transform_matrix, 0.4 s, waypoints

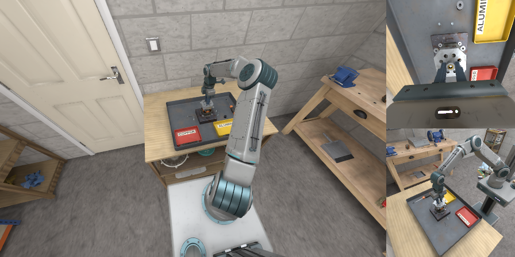R 657 -106 160, -1 1 -100, -100 -5 1, 21. Base. Camera -3 134 756, 60 -13 -79, -21 -98 0
matrix: 0.053 -0.999 -0.007 0.657 -0.999 -0.053 0.012 -0.106 -0.013 0.006 -1.000 0.160; gripper: 0.021
base: 0.000 0.000 0.000

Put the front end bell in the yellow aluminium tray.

matrix: -0.148 -0.989 -0.002 0.634 -0.989 0.148 0.012 -0.122 -0.012 0.004 -1.000 0.212; gripper: 0.000
